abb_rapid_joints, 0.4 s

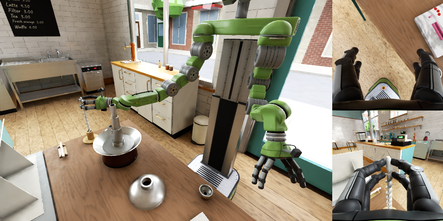R joints 17 33 17 39 79 36 -7, 774 -543 275, 67 -74 0, -74 -67 -1, 6, tips 18 -9 146, 18 13 146, -18 17 147, -18 -13 147. L joints 22 -26 63 80 134 109 -105, 492 414 168, 35 35 -87, 71 -71 0, 126, tips 18 74 147, 18 -74 147, -18 -74 147, -18 74 147. Torso joints 756. Base. Camera 1035 364 642, -65 -60 -46, -68 73 1
T_ROB_R: MoveAbsJ [16.9,32.6,17.0,39.4,79.0,36.0,-6.7], vmax, fine, tool0;
T_ROB_R: g_MoveTo 5.8;
T_ROB_R: Set_thumb [18.4,-8.7,146.2];
T_ROB_R: Set_index [18.4,13.0,146.2];
T_ROB_R: Set_middle [-18.4,17.1,147.1];
T_ROB_R: Set_ring [-18.4,-12.7,146.7];
T_ROB_L: MoveAbsJ [21.9,-25.6,62.7,80.5,133.8,108.7,-104.5], vmax, fine, tool0;
T_ROB_L: g_MoveTo 126.1;
T_ROB_L: Set_thumb [18.4,73.9,146.6];
T_ROB_L: Set_index [18.4,-74.1,146.6];
T_ROB_L: Set_middle [-18.4,-74.1,146.6];
T_ROB_L: Set_ring [-18.4,74.0,146.6];
Set_torso [756.1];
Set_base [0.0,0.0,0.0];

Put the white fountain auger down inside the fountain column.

T_ROB_R: MoveAbsJ [16.1,24.3,30.9,47.4,100.4,38.1,-32.9], vmax, fine, tool0;
T_ROB_R: g_MoveTo 0.0;
T_ROB_R: Set_thumb [18.4,7.7,138.2];
T_ROB_R: Set_index [18.4,-11.0,134.0];
T_ROB_R: Set_middle [-18.4,-10.0,134.4];
T_ROB_R: Set_ring [-18.4,12.8,134.0];
T_ROB_L: MoveAbsJ [21.9,-25.9,62.7,80.1,134.3,107.8,-103.9], vmax, fine, tool0;
T_ROB_L: Set_thumb [18.4,74.0,146.6];
T_ROB_L: Set_ring [-18.4,74.1,146.5];
Set_torso [759.7];
Set_base [0.1,-0.1,0.0];
